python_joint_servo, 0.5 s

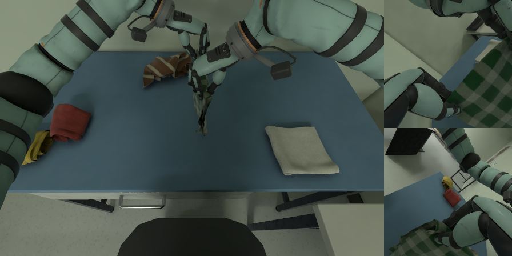R joints 82 53 -50 112 125 -77 3, 432 -24 1004, 0 9 -100, -4 99 9, 0, tips 13 29 106, 18 41 105, 2 42 106. L joints 80 34 -41 77 123 -82 -13, 564 -19 1005, 1 -26 -97, -4 97 -26, 0, tips 13 -31 105, 18 -42 105, 5 -42 106. Torso joints 194. Base. Head 0 48. Camera 167 -1 1298, 52 0 -86, 0 -100 0
right.servo_j([1.423, 0.932, -0.878, 1.960, 2.185, -1.337, 0.047])
right.gripper.move(0.000)
right.move_thumb(0.013, 0.029, 0.106)
right.move_index(0.018, 0.041, 0.105)
right.move_middle(0.002, 0.042, 0.106)
left.servo_j([1.402, 0.595, -0.707, 1.348, 2.152, -1.434, -0.235])
left.gripper.move(0.000)
left.move_thumb(0.013, -0.031, 0.105)
left.move_index(0.018, -0.042, 0.105)
left.move_middle(0.005, -0.042, 0.106)
torso.move(0.194)
base.move(0.000, 0.000, 0.000)
head.move(0.000, 0.839)

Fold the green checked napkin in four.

right.servo_j([1.431, 0.941, -0.878, 1.960, 2.206, -1.350, 0.053])
right.move_thumb(0.017, 0.062, 0.090)
right.move_index(0.015, 0.023, 0.096)
right.move_middle(0.004, 0.030, 0.100)
left.servo_j([1.410, 0.589, -0.710, 1.351, 2.148, -1.431, -0.225])
left.move_thumb(0.016, -0.061, 0.091)
left.move_index(0.016, -0.023, 0.096)
left.move_middle(0.004, -0.031, 0.100)
